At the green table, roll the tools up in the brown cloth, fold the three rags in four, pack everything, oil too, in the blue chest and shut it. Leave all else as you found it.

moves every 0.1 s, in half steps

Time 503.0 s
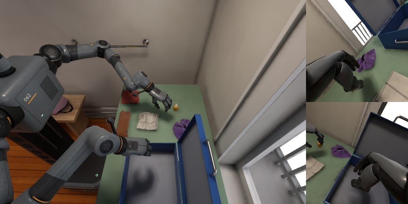C549 R483657322501597526600500497022t517527623i525566625m506566624r486566621e389634254 L511678391522597488414525545040t517481624i526425625m506425624r485425621e417625472

L523512496494516487500
L522516492493516488500
L522518492493516488500
L522518492493514488500
L522520492491512489500
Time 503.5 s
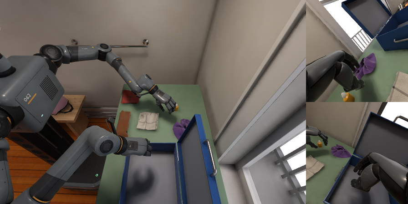C549 R483657322501597526600500497022t517527623i525566625m506566624r486566621e389634254 L518683388530593478425537555040t517481624i526425625m506425624r485424621e418629469

L522522492491512489500
L522524489491510489500
L522526489492510491500
L522526489492508491500
L524524488493508488500
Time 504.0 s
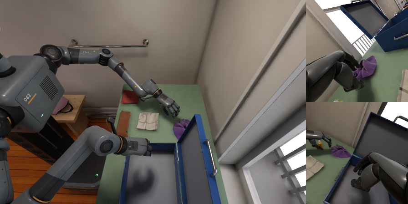C549 R483657322501597526600500497022t517527623i525566625m506566624r486566621e389634254 L524689385536588468434548558040t517481624i526425625m506425624r485424621e420634463

L521532488491506489500
L521532485492506491500
L520534486494504492500
L517528486494502492500
L509522490
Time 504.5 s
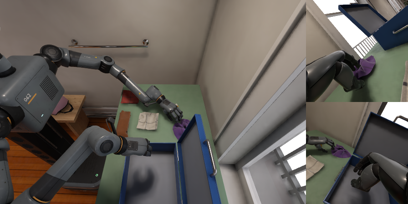C549 R483657322501597526600500497022t517527623i525566625m506566624r486566621e389634254 L529697381541582461441557557040t517481624i526425625m506425624r485424621e422641454

L506514495497502497500
hold
L500502500
hold
hold
L503500500
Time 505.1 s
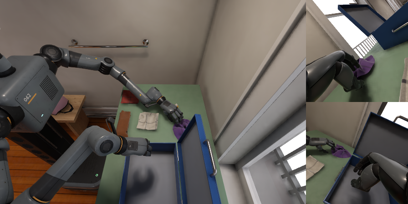C549 R483657322501597526600500497022t517527623i525566625m506566624r486566621e389634254 L530698381541582460442558557040t517481624i526425625m506425624r485424621e423642451

L504502502
L507502502498498501500
L507502502
L507504502
L505504503
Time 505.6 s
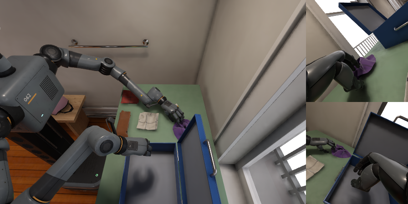C549 R483657322501597526600500497022t517527623i525566625m506566624r486566621e389634254 L532699381541582460441558556040t517481624i526425625m506425624r485424621e424642449

L504502502
hold
hold
hold
L503502500
L507502499
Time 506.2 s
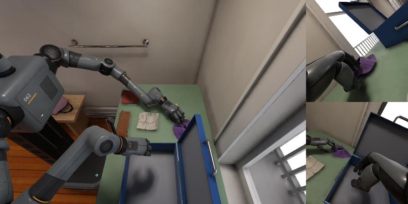C549 R483657322501597526600500497022t517527623i525566625m506566624r486566621e389634254 L532699382541582460441558556039t517481623i526425625m506425624r485424621e424641448

L512502495
L515500493
L515502490
L514500491t499502500
L512500490
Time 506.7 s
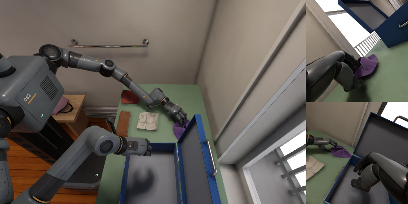C549 R483657322501597526600500497022t517527623i525566625m506566624r486566621e389634254 L536699380541582460441557556040t517481623i526425625m506425624r485424621e427640443

L511500491
L508502488
L507500489
L503502487
L501502489
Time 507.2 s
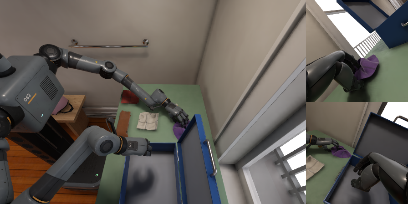C549 R483657322501597526600500497022t517527623i525566625m506566624r486566621e389634254 L538699377541582460441557556040t516481623i526425625m506425624r485424621e428640438

L500500487t501501501
L500500487
L498500488
L496500493
hold
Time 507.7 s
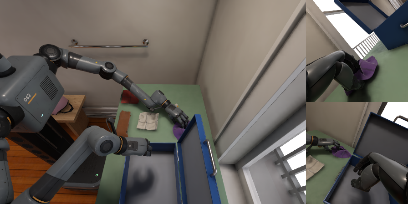C549 R483657322501597526600500497022t517527623i525566625m506566624r486566621e389634254 L537699374541582460441557557040t517481624i526425625m506425624r485424621e428640437

hold
hold
Lt500494499i500505500m500505500r500505500
hold
Li500505500m500505500r500505500
Lt500496500i500505500m500505500r500505500
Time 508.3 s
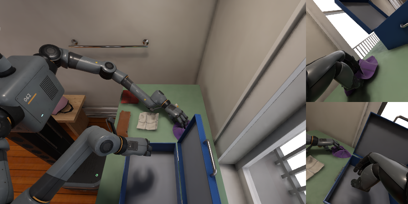C549 R483657322501597526600500497022t517527623i525566625m506566624r486566621e389634254 L537699374541582460441557556029t517476623i526430625m506430624r485430621e428640437

Li500505500m500505500r500505500
Lt500497500i500505500m500505500r500506500
Lt500496500i500505500m500505500r500506500
Li500505500m500505500r501506500
Lt500496500i500505500m500505500r501506500
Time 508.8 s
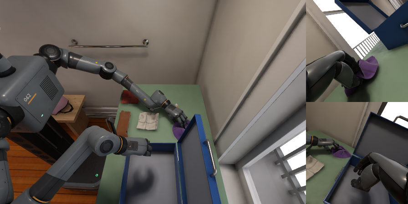C549 R483657322501597526600500497022t517527623i525566625m506566624r486566621e389634254 L537699374541582460441558556016t517471623i525438625m506438625r486439621e428640437

Lt500496500i499505500m500505500r501506500
Lt500496500i499505500m500505500r501506500
Lt500496500i499506500m500505500r501506500
Lt500496500i499506500m500505500r501506500
Lt500496500i499506500m500505500r501506499
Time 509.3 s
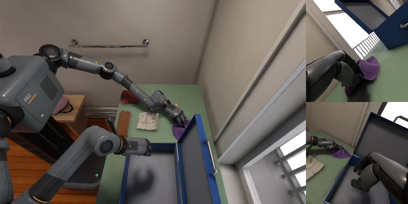C549 R483657322501597526600500497022t517527623i525566625m506566624r486566621e389634254 L537699374541582460441558556002t517465624i524446625m506446625r487448622e428640437

Lt500495500i499507499m500505500r500505499
Lt500495500m500506500
Lt500494500
Lt500493500
Lt501494498m500502499
